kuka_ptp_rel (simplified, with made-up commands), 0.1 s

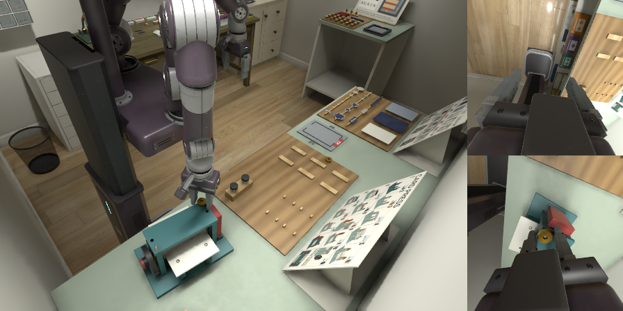R joints 119 13 46 126 -4 -5 -144, -35 -365 1006, 1 0 -100, 49 -87 0, 37. L joints -33 15 37 77 0 50 33, 412 -42 1148, 0 0 -100, 0 -100 0, 94. Torso joints 872. Base. Camera -350 -769 1679, 53 49 -69, 71 -70 5

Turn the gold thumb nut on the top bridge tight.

R: PTP_REL {A1 0.08, A2 -0.03, A3 -0.03, A4 0.03, A5 -0.04, A6 0.03, A7 -0.05}
